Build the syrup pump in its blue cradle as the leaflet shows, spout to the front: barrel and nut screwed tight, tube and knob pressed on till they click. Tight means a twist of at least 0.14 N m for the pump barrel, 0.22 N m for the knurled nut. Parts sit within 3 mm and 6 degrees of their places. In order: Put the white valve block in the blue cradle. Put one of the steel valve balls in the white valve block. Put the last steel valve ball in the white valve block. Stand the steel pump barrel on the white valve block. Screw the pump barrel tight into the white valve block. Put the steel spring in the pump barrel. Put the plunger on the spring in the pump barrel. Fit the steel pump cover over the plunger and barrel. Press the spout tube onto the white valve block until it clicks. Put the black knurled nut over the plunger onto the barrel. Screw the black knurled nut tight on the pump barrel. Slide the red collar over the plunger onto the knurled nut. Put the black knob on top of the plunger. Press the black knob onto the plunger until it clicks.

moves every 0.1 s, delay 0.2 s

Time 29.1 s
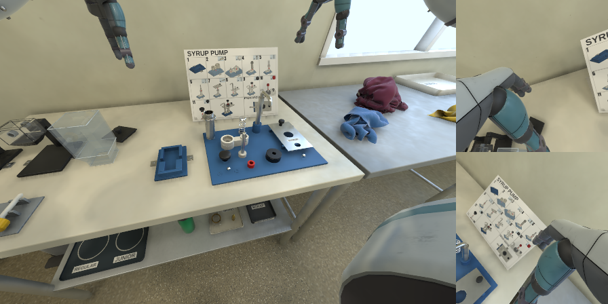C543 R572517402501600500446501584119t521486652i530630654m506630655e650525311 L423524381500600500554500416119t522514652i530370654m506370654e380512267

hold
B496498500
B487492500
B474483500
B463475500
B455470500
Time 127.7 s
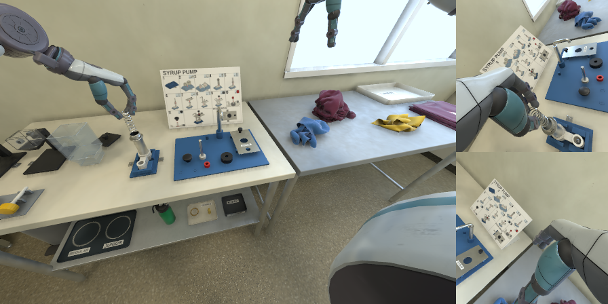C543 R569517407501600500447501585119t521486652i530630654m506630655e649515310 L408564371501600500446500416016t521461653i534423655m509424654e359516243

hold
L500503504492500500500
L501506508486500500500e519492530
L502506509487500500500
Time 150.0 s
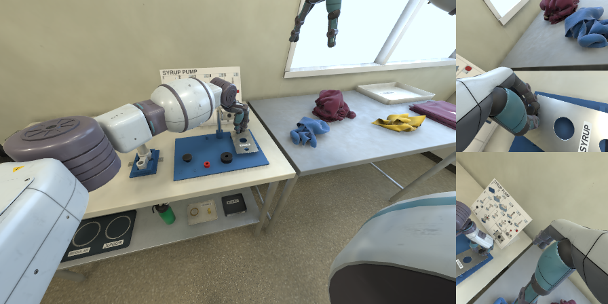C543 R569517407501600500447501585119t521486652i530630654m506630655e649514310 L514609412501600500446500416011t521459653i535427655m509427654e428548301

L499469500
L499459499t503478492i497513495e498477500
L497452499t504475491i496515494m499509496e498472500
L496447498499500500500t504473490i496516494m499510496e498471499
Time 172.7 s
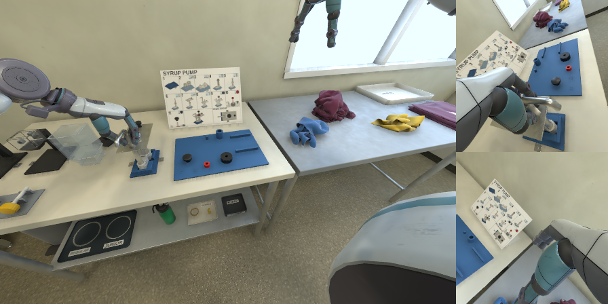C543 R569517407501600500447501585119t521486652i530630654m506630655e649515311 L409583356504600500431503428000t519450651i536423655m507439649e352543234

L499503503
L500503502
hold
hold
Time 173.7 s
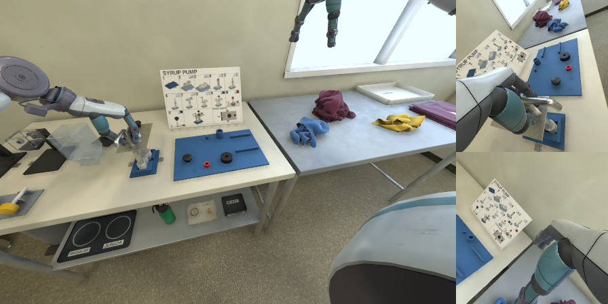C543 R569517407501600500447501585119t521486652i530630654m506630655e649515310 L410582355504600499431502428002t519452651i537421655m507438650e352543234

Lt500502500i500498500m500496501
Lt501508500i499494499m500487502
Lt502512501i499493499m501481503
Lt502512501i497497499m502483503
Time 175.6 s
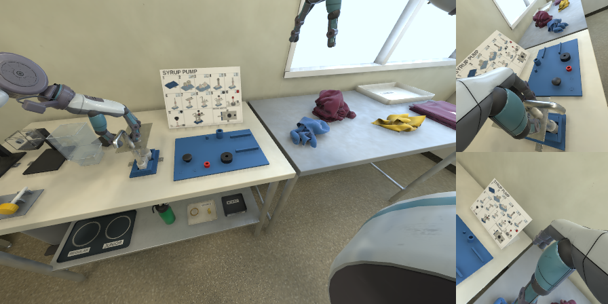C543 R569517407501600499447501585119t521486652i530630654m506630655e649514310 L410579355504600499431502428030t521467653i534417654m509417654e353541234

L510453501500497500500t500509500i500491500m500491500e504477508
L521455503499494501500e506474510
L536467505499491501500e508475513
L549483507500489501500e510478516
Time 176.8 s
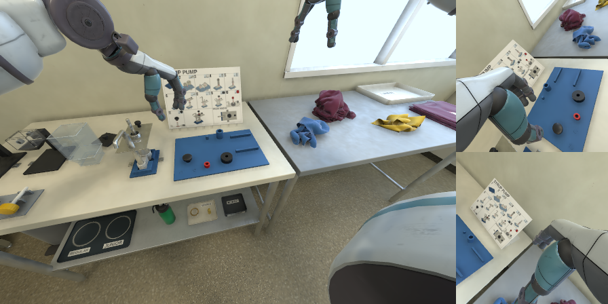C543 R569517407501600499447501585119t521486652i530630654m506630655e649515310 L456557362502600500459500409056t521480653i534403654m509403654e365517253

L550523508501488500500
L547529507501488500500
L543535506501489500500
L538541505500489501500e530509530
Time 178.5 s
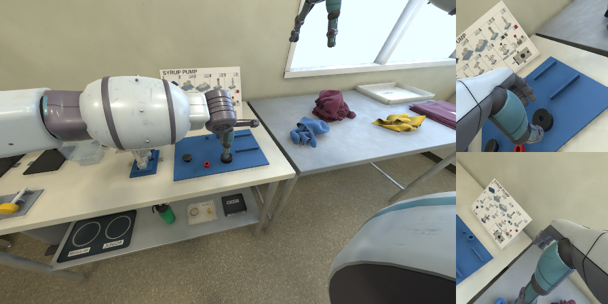C543 R569517407501600500447501585119t521486652i530630654m506630655e649514310 L496602368500600500504500400056t521480653i534403654m509403654e397527287

L500521501
L500517501
L500512500
L500507499
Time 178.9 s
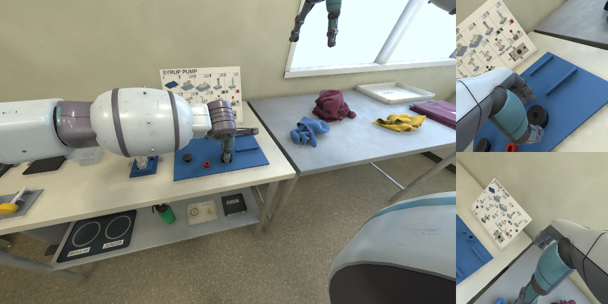C543 R569517407501600499447501585119t521486652i530630654m506630655e649514310 L497610368500600500504500400056t521480653i534403654m509403654e398531287

hold
hold
hold
Lt500494500i500503500m500503500
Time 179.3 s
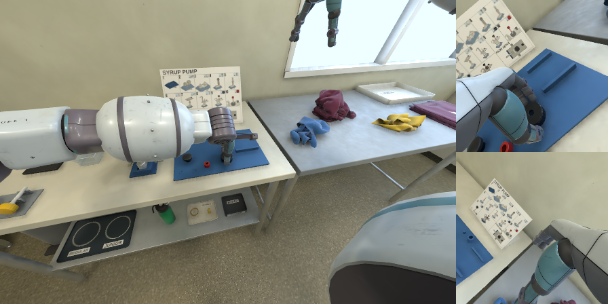C543 R569517407501600500447501585119t521486652i530630654m506630655e649514310 L497613368500600500504500400056t521480653i534403654m509403654e398534288

Lt500493500i500505500m500505500
hold
Lt500495500i500505500m500505500
Lt500501500i500505500m500499500
Lt500497500i500501500m500501500
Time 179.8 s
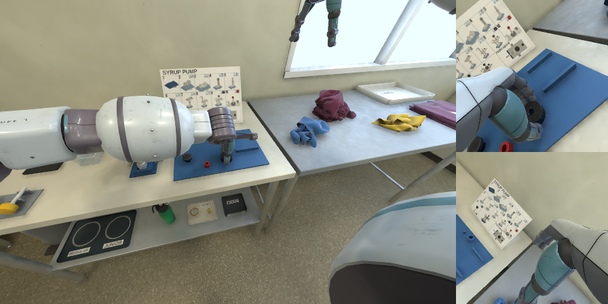C543 R569517407501600500447501585119t521486652i530630654m506630655e649514310 L497613368500600500504500400047t521475653i534408655m509407654e398534288

Lt501489498i500503499m500504499
Lt502482496i499506499m500508498
Lt502483496i499508499m500508498
Lt501483496i499510498m500510497
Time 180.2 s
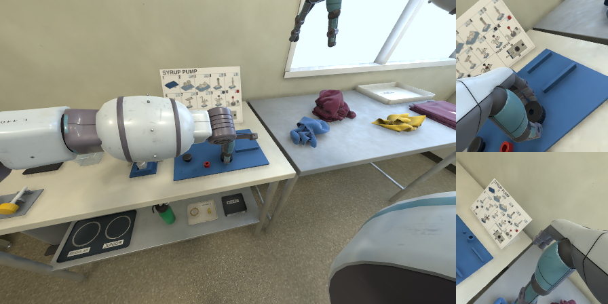C543 R569517407501600500447501585119t521486652i530630654m506630655e649514310 L497613368500600500504500400045t521473653i534409654m509408654e398534288

Lt501484497
hold
hold
L499487501500498500500
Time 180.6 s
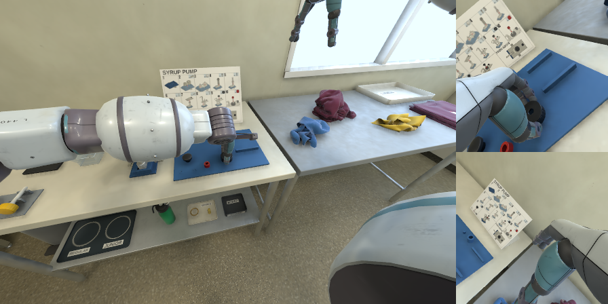C543 R569517407501600500447501585119t521486652i530630654m506630655e649514310 L497613368500600500504500400043t522473653i534409654m509409654e398534288

L499474500500494500500e502483500
L497462500500487500500e505474501
L494458499500481500500e509474503
L488453500500476501500e509471502
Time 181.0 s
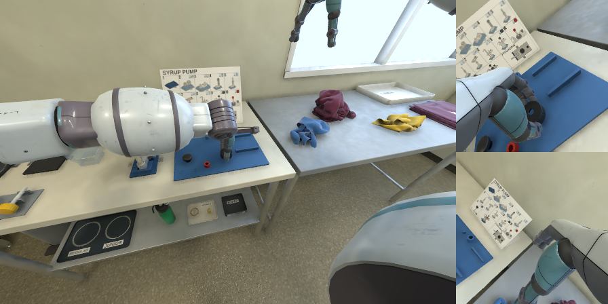C543 R569517407501600500447501585119t521486652i530630654m506630655e649515310 L496606368500600500510500400043t521473653i534410654m509409654e398531287

L482451501500473501500e509471502
L475450502500472501500e506470498
L468456501499472501500e503473496
L462460501499471501500e501477495
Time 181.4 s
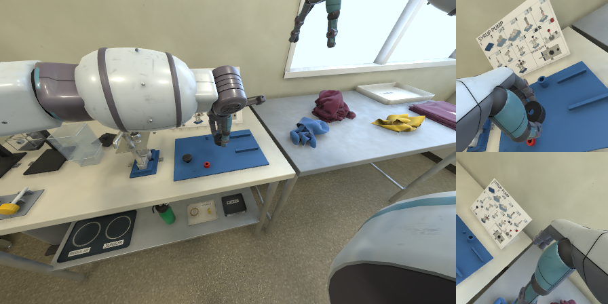C543 R569517407501600500447501585119t521486652i530630654m506630655e649515310 L490587368501600501544501410043t521473653i534410654m509409654e401520288

L458464502499471501500e497481493
L454470502499471501500e496482492
L450475502500472501500e498470489
L448479502500472501500e500461486
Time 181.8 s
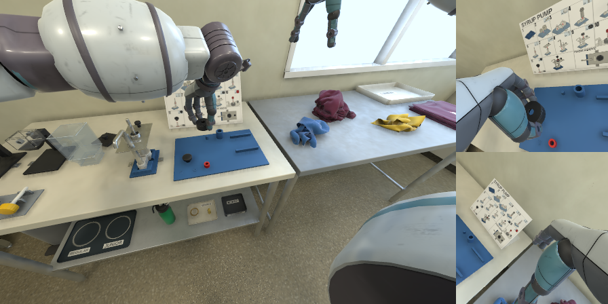C543 R569517407501600500447501585119t521486652i530630654m506630655e649515310 L474570369501600500576500435043t521473653i534410654m509409654e401510286

L446481502500471501500e501463486
L446486501499471501500e502472489
L445489502499471501500e501478490
L444491503500471501500e500486493
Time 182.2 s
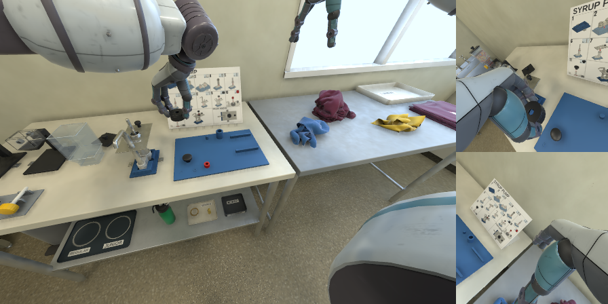C543 R569517407501600500447501585119t521486652i530630654m506630655e649515310 L452562370500600501596500471043t521473653i534410654m509409654e399497280

L444493503500472500500e502486494
L445496502499472500500e502491496
L447496502500473501500
L452499502500475501500e500503502
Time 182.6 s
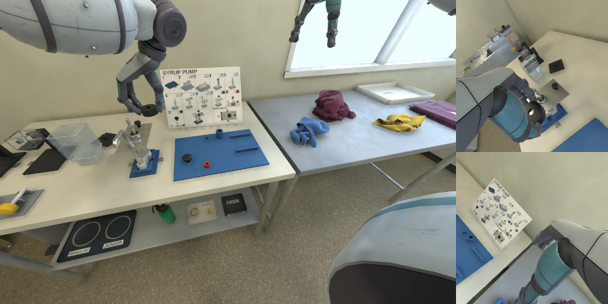C543 R569517407501600499447501585119t521486652i530630654m506630655e649515310 L429558370501600500599499513043t521473653i534410654m509409654e399490276

L458502502500479501500e504499503
L472508502500487501500e504499503
L485515501500494501500e501504503
L495512500e499505502
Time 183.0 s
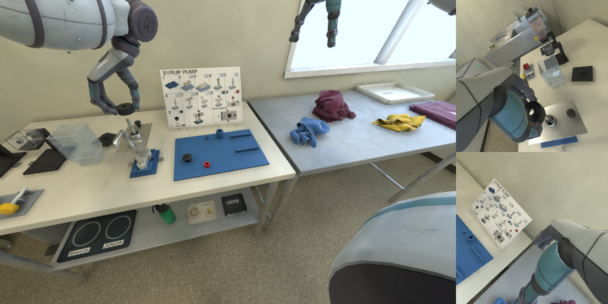C543 R569517407501600500447501585119t521486652i530630654m506630655e649515310 L410558371500600500589499545043t521473653i534410654m509409654e400490276

hold
hold
hold
L501505500
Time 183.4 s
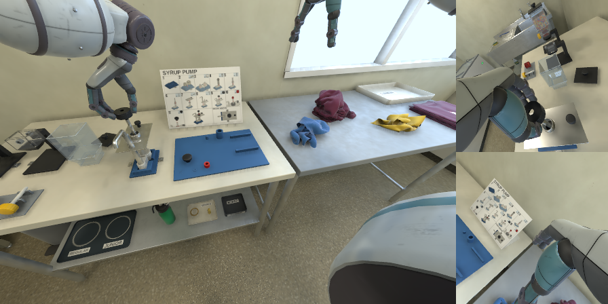C543 R569517407501600500447501585119t521486652i530630654m506630655e649515310 L408562371500600500588500547043t521473653i534410654m509409654e399491277

L503511500499500501500
L504515503493500503500
L503513505488500505500
L503510505488500506500
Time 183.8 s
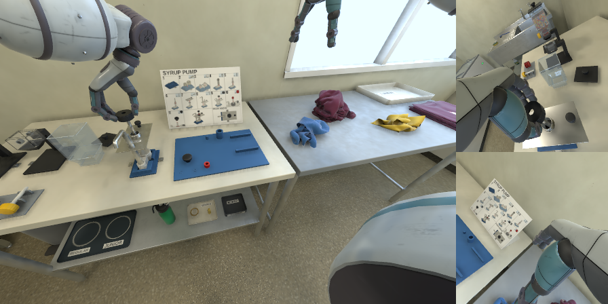C543 R569517407501600500447501585119t521486652i530630654m506630655e649515310 L408566372498600497588503547043t521473653i534410654m509409654e402494280

L502506502491500505500
L501503500494500504500e516502510
L499502498497500502500
L499501498499500501500
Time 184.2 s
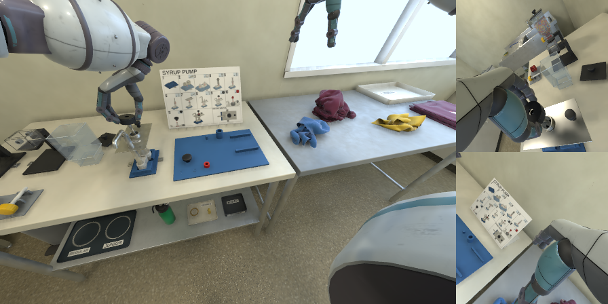C543 R569517407501600499447501585119t521486652i530630654m506630655e649514309 L409569372492598483587515546043t521473653i534410654m509409654e408497285

hold
L499502499
L499502499502500499500
L499502498505500497500t502482497m500508499
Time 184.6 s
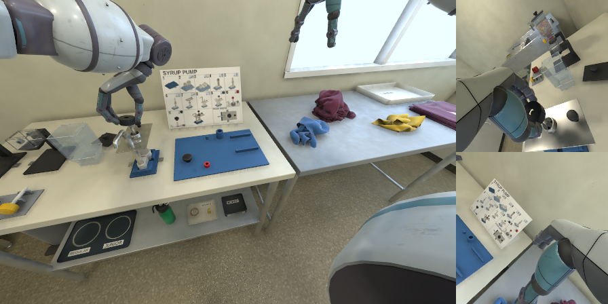C543 R569517407501600500447501585119t521486652i530630654m506630655e649515310 L408569371490598482587517546043t521473653i534410654m509409654e411497287

L499501498507500496500
L499502498508500496500
L500502499509500496500
L500502500508500496500
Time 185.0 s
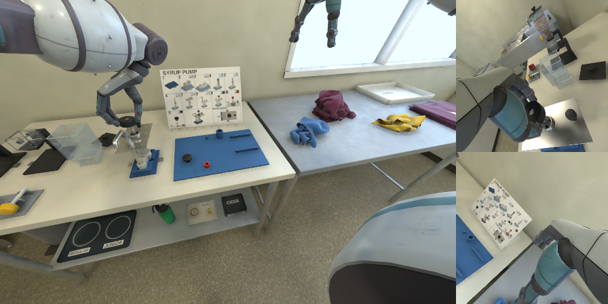C543 R569517407501600499447501585119t521486652i530630654m506630655e649515310 L408570371494599489588510547043t522473653i534410654m509409655e406496284

L500504500506500496500e488497490
L500509499504500497500e492500495
L500514499e496503499
L500516500e498507502
